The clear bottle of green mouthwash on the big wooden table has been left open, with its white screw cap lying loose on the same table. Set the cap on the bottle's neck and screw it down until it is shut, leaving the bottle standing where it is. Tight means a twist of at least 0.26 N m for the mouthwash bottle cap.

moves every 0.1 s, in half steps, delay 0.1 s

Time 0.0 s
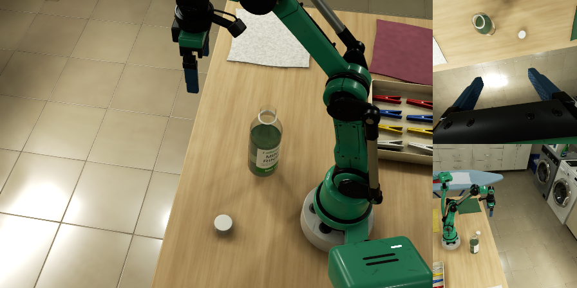C555 R493650393500600500483500402076

hold
R503514490500492500500
R508534477500482500500
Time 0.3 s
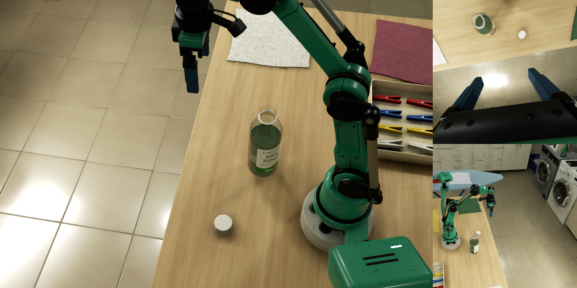C555 R493650393500600500483500401076

R513562461500470500500
R517586445500462500500
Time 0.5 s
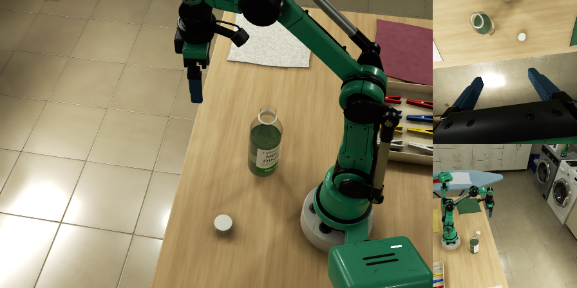C555 R494657389500600500495500400076

R522604437500454500500
R522612437500450500500
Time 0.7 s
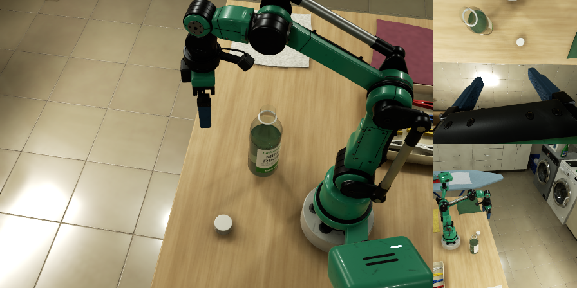C555 R497668382500600500512500401076

R520616440500448500500
R517618445498446499500
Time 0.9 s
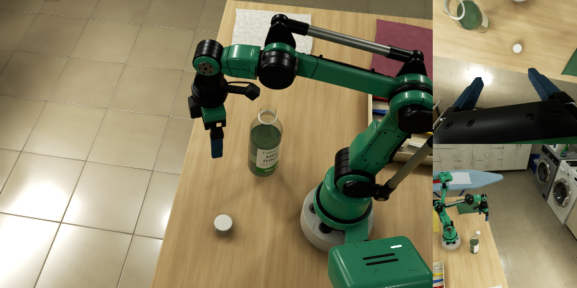C555 R499681375499600501531501405076

R516624452498444499500
R514626460500446500500
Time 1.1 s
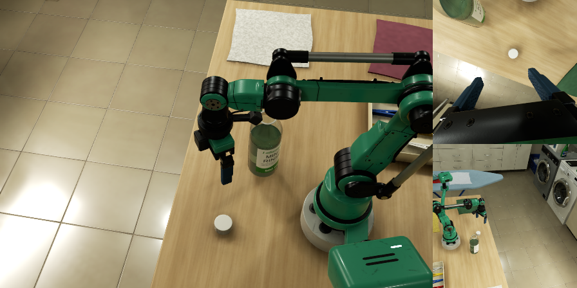C555 R500691371500600500545500411076

R511622469500450500500
R507616479500454500500
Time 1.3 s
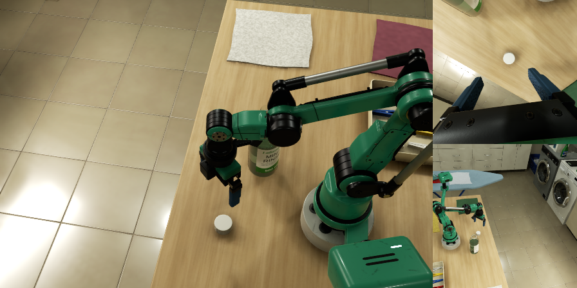C555 R502707366500600500565500424076

R505602487500460500500
R504576493500466500500
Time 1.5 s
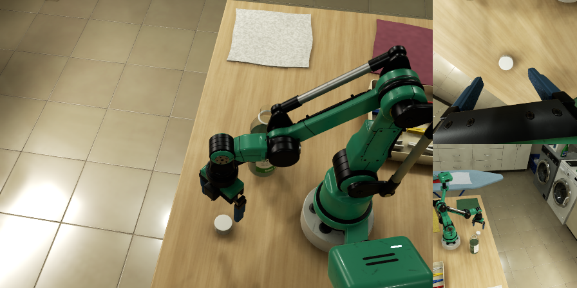C555 R502717365499600500574501433076

R502546497499476497500
R500520500
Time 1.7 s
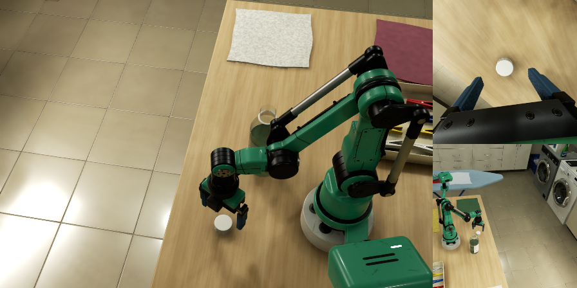C555 R503724365500600500581500442076

R500504500500498500500
hold
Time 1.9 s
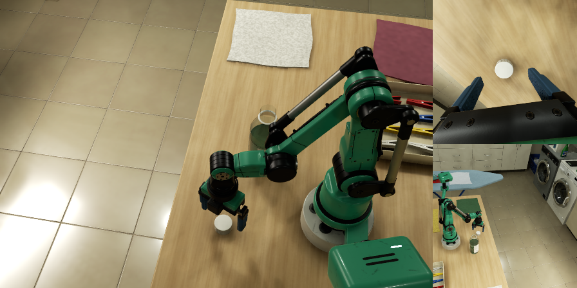C555 R503725365501600500583500444076

hold
R499526502500500500479
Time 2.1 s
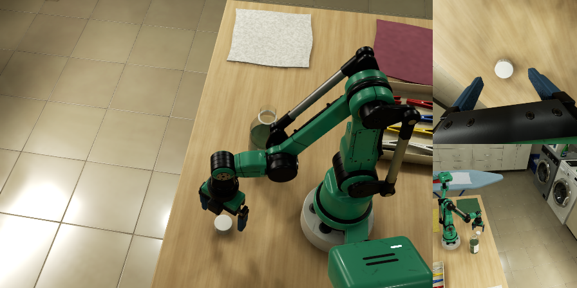C555 R503725364500600500583500444076

R500550504
R501552503
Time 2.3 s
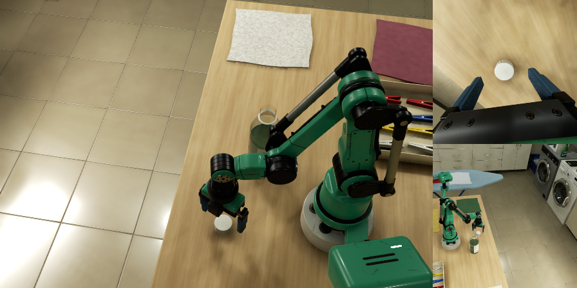C555 R503730365500600500583500444072

R500542500
R500524500
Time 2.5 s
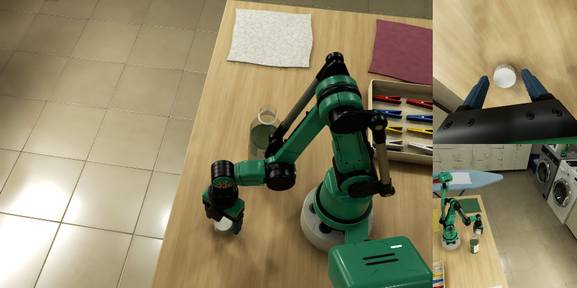C555 R503734365500600500583500444055

R500508500
hold
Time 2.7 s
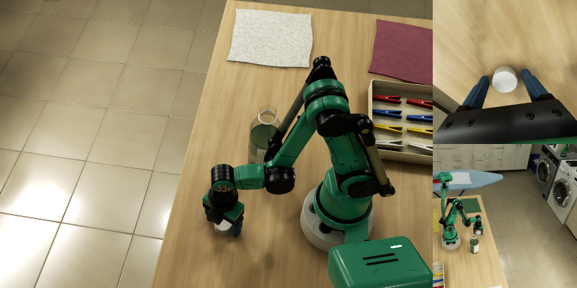C555 R503736365500600500583500444055

R500500500500500500460
R500500500500500500460
R500500500500500500460
hold
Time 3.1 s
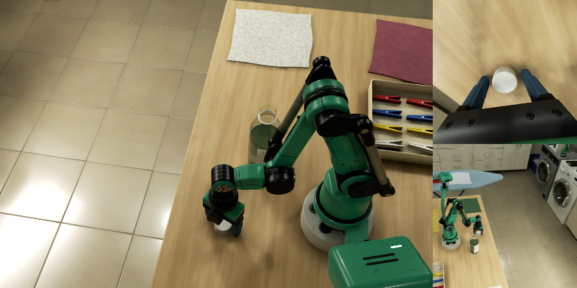C555 R503736365500600500583500444055

R500500500500500500460
R500500500500500500490
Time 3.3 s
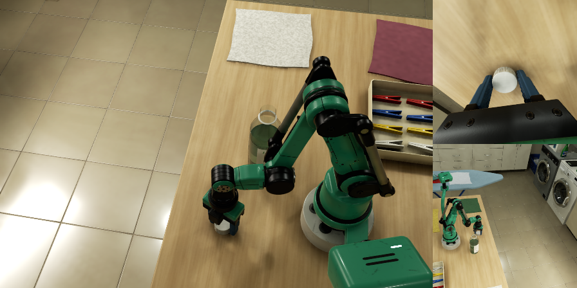C555 R503736365500600500583500444036

R500500500500500500490
R500500500500500500490
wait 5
R500478500500490500500
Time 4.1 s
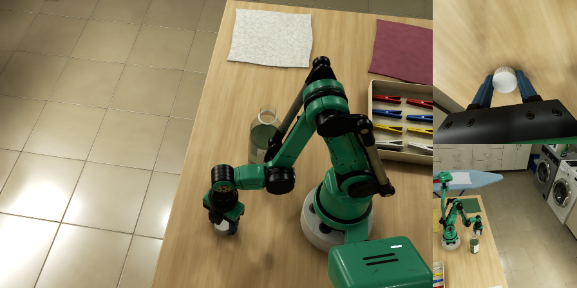C555 R503736365500600500583500444036

R501454503500480500500
R503430506500474500500
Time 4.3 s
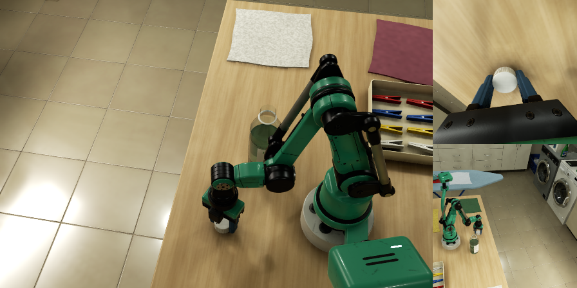C555 R503733365500600500586500448036

R506414510500470500500
R511400518500464500500
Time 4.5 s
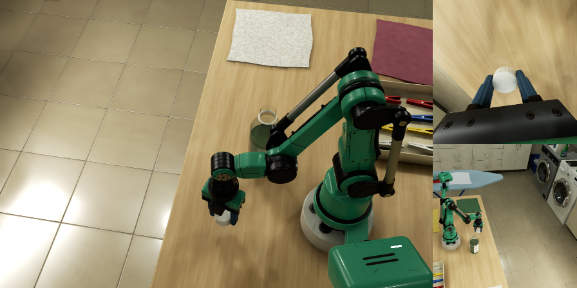C555 R503725366500600500590500457036

R516394525500460500500
R521392535500454500500
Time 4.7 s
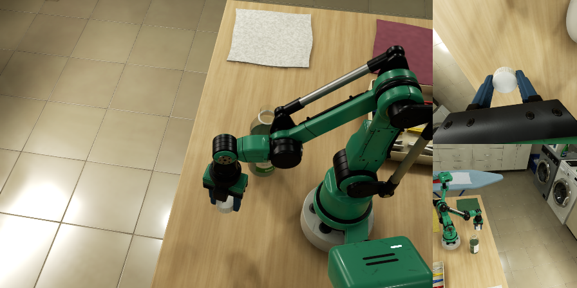C555 R505711369500600500596500473036

R526394543500452500500
R530398552500452500500
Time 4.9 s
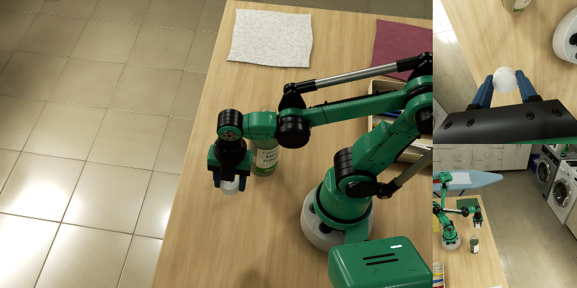C555 R507702372500600500599500486036

R536402562500450500500
R544418573500452500500
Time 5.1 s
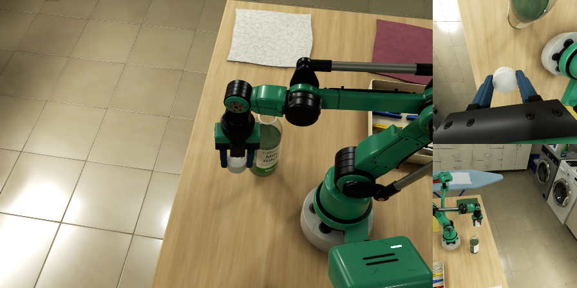C555 R511689379500600499600500509036

R550432586503452499500
R552462587503456499500
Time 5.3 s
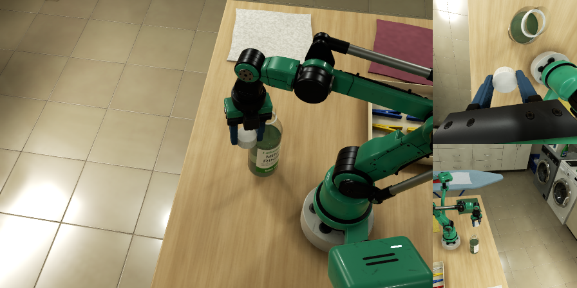C555 R515683386500600499598501522036

R549492583501460498500
R539512566501466498500
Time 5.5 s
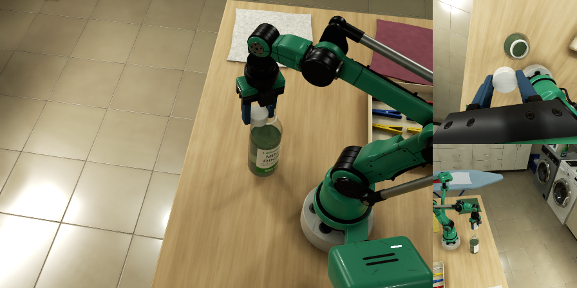C555 R522680397500600500592500540036

R524524543500474500500
R512524523500484500500
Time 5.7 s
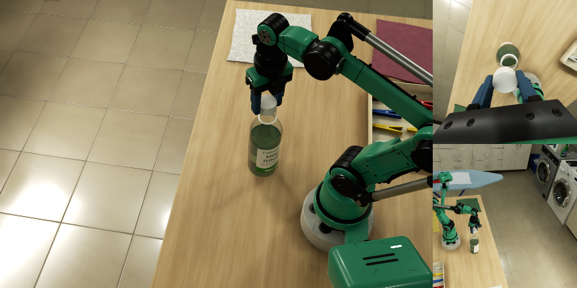C555 R524682402500600500587500549036

R504518509500492500500
R501510503
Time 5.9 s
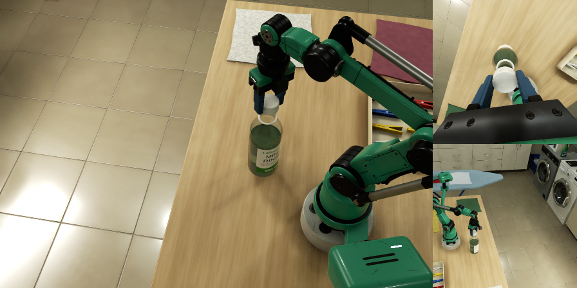C555 R525684403500600500585500552036

hold
hold
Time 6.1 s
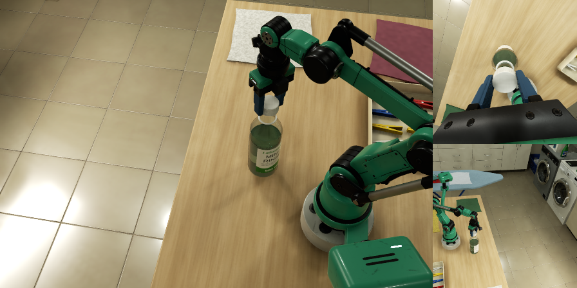C555 R525685403500600500585500552036

hold
R499502502
R498504503
R500508504
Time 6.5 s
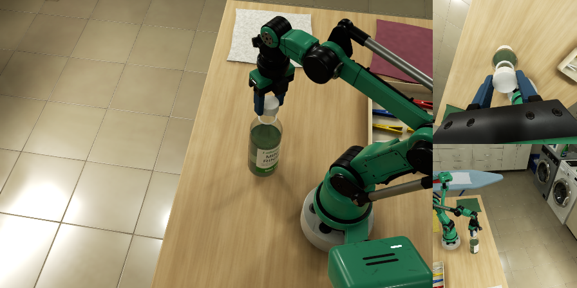C555 R525685403500600500585500552036

R501510503
R500510500
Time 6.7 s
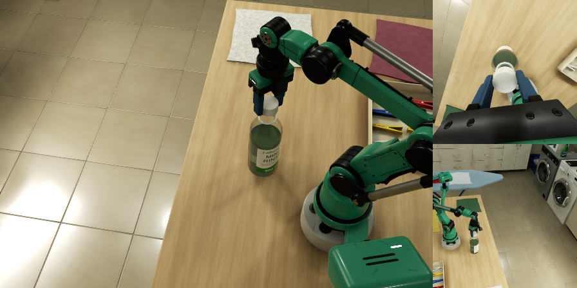C555 R525686404500600500585500552036

R500510500
R500500500
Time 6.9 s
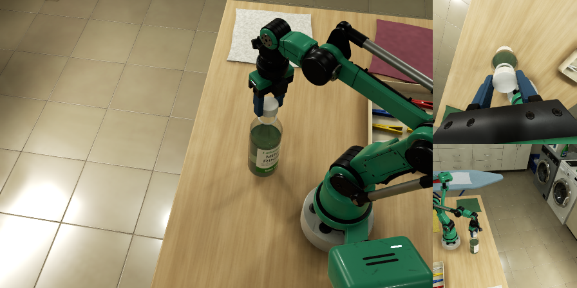C555 R525687404500600499585500552036

hold
hold
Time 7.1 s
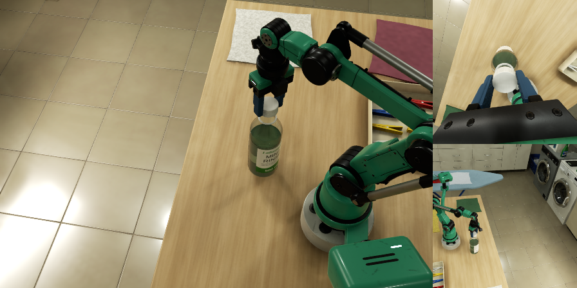C555 R525686404500600499585500552036

hold
hold
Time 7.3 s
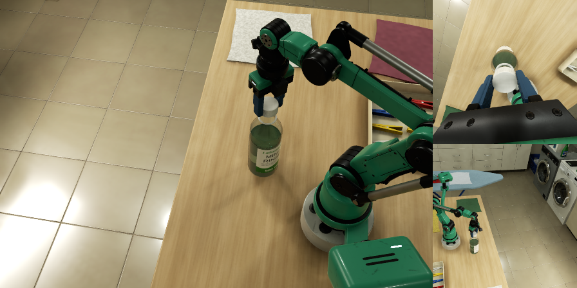C555 R525687404500600500585500552036

hold
hold
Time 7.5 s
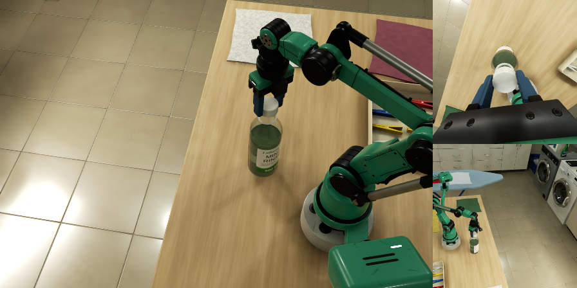C555 R525686404500600500585500552036

hold
R501500498
R499504497
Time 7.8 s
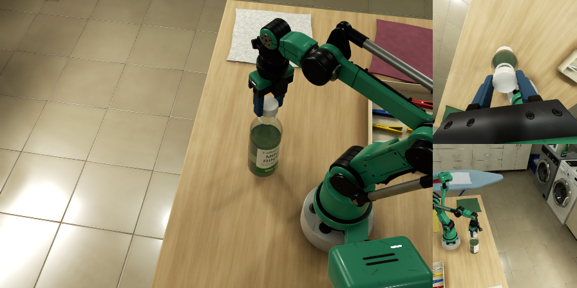C555 R525686404500600500585500552036

R498508499
R500510500
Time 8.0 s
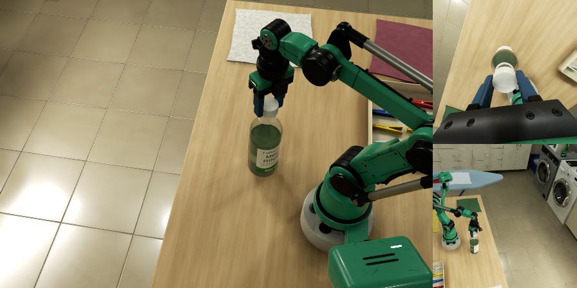C555 R525687403500600500585500552036

R500510500
R500512500
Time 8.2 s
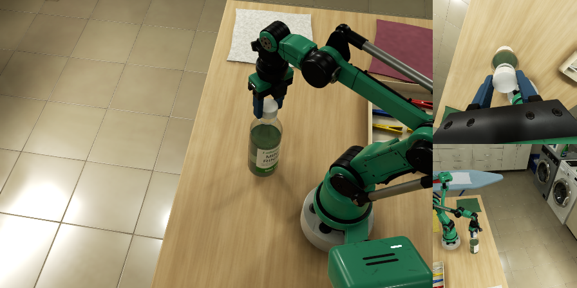C555 R525688403500600500585500552036

R500512500
R500510500
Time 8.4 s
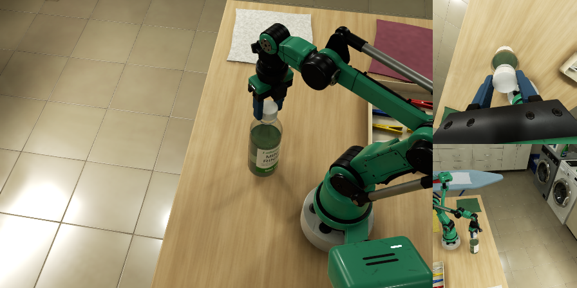C555 R525690403500600500585500552036

R500508500
R500500500
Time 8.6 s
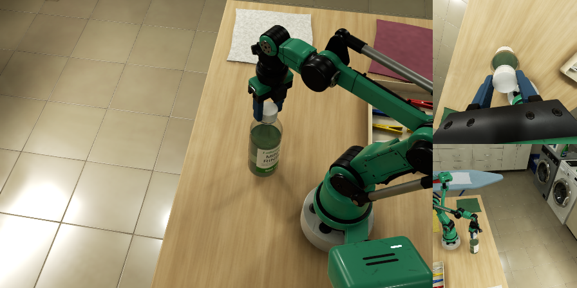C555 R525690403500600500585500552036

hold
hold
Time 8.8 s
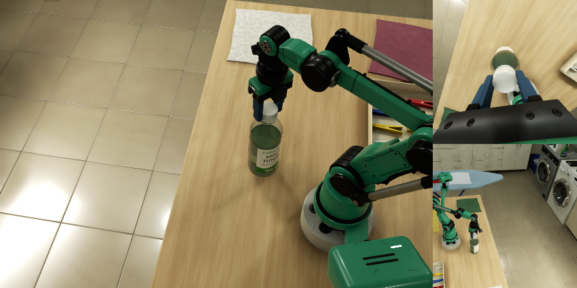C555 R525690403500600500585500552036

hold
hold
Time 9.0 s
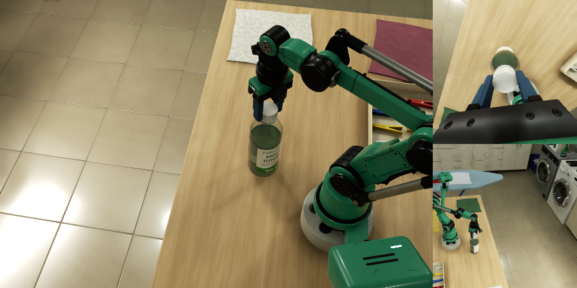C555 R525690403500600500585500552036

hold
R500504500500520500500
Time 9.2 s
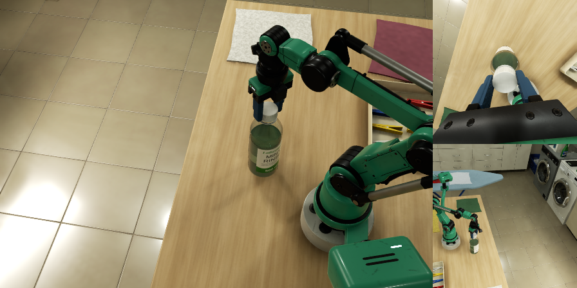C555 R525690403500600500585500552036

R500508500500552500500
R500514500500580500500
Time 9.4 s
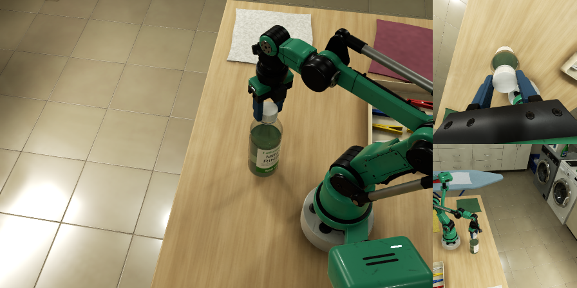C555 R525690403500600500588500547036

R500516500500596500500
R500518500500600500500
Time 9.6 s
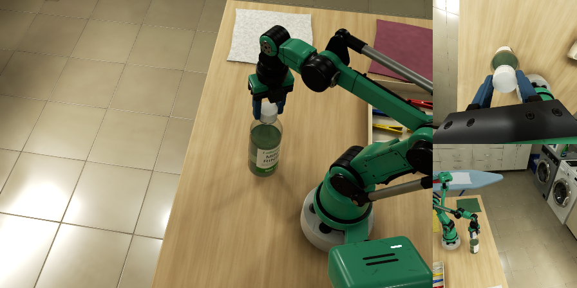C555 R525690403500600500598500521036

R499518502500602500500
R499518502500606500500
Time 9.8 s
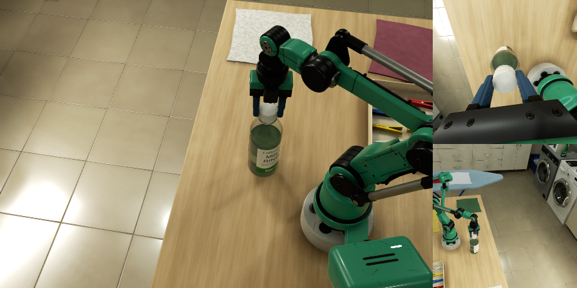C555 R525690403500600500599500486036

R498518499500606500500
R498518499502606501500
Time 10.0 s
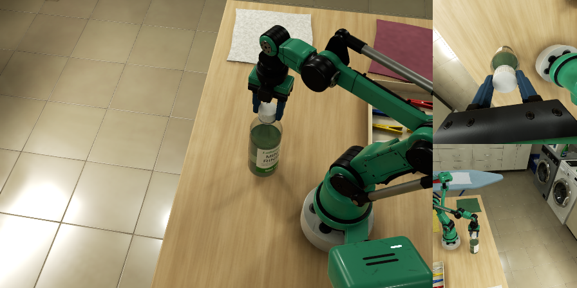C555 R525690403500600500586500450036

R499518502502606501500
R499518502500606500500
